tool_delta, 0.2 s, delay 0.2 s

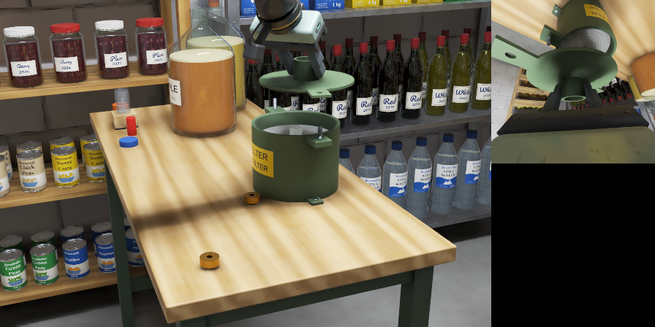R 98 221 1047, 34 76 55, -85 0 53, 44. Camera 462, -1 35 94, 100 2 0

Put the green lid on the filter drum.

R502536552484499481490
